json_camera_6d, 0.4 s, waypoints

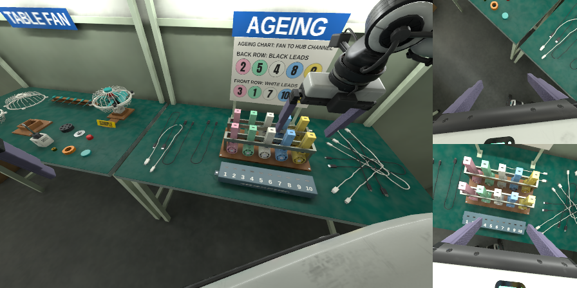R 254 -43 420, 4 47 88, 99 12 -11, 128. L -424 96 287, -17 52 84, 76 -48 45, 128. Base. Head -16 47. Camera 559, 0 -69 -73
{"right": {"position": [0.254, -0.043, 0.420], "rotation": [0.153, -0.873, 0.463, 0.987, 0.116, -0.108], "gripper": 0.128}, "left": {"position": [-0.424, 0.096, 0.287], "rotation": [-0.632, -0.710, 0.310, 0.757, -0.478, 0.447], "gripper": 0.128}, "base": [0.000, 0.000, 0.000], "head": [-0.275, 0.816]}

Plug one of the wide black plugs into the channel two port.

{"right": {"position": [0.254, -0.043, 0.421], "rotation": [0.153, -0.872, 0.465, 0.987, 0.115, -0.109], "gripper": 0.128}, "left": {"position": [-0.425, 0.096, 0.288], "rotation": [-0.632, -0.709, 0.312, 0.756, -0.477, 0.447], "gripper": 0.128}, "base": [0.114, 0.000, 0.000], "head": [-0.275, 0.816]}
